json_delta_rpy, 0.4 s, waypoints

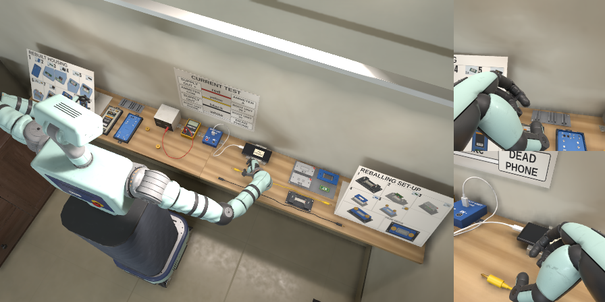R 408 -463 72, 0 59 -81, 100 1 0, 15, tips 14 20 90, 14 58 91, 5 37 62. L 341 322 263, 39 -57 -73, -86 -51 -6, 14, tips 14 -21 91, 14 -58 92, 5 -36 62. Base. Camera -303 -631 1592, 44 17 -88, 37 -93 1

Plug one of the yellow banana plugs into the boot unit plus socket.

{"right": {"position": {"x": -0.1, "y": 30.3, "z": -49.8}, "rotation": {"roll": -0.3, "pitch": 0.1, "yaw": -0.8}, "grip": 0.06, "thumb": {"thumb_x": 0.6, "thumb_y": 5.2, "thumb_z": -1.1}, "index": {"index_x": 0.6, "index_y": -4.7, "index_z": -1.1}, "middle": {"middle_x": 0.0, "middle_y": 0.0, "middle_z": -0.9}}, "left": {"position": {"x": 0.0, "y": 0.0, "z": -0.1}, "rotation": {"roll": -0.1, "pitch": 0.0, "yaw": 0.0}, "thumb": {"thumb_x": 0.1, "thumb_y": 0.0, "thumb_z": 0.0}, "index": {"index_x": -0.1, "index_y": -0.5, "index_z": -0.1}, "middle": {"middle_x": 0.0, "middle_y": 0.0, "middle_z": 0.1}}, "base": {"forward": -0.1, "left": 0.2, "turn_left": 0.0}}
